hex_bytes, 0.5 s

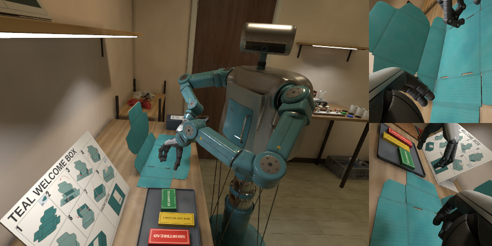R 23 532 995, -6 99 -8, -62 -10 -78, 29, tips 16 16 107, 16 77 108, 6 44 74. L -27 498 766, -14 98 -12, 67 1 -74, 64, tips 15 -7 124, 21 -86 126, 4 -87 125. Base. Camera 611, 3 38 93, 100 -7 0

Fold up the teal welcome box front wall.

800800800800800800B2480080080080080080080080080080080080080080080055A8008008008008008008008008008B0A07477
